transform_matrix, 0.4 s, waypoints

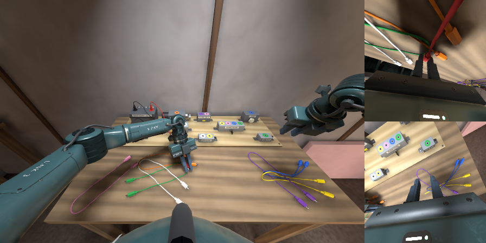R 436 -384 214, 41 -11 -91, -26 -97 0, 26. L 411 -26 23, -52 -25 -82, 44 -90 0, 12. Base. Head 0 38. Camera 116 0 512, 79 0 -62, 0 -100 0
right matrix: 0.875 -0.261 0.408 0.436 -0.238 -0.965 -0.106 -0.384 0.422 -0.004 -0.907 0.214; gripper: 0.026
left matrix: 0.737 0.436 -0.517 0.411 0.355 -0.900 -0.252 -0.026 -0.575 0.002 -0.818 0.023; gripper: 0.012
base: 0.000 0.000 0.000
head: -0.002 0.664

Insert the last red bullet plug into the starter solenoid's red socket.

left matrix: 0.738 0.436 -0.516 0.407 0.355 -0.900 -0.252 0.002 -0.574 0.003 -0.819 0.026; gripper: 0.000
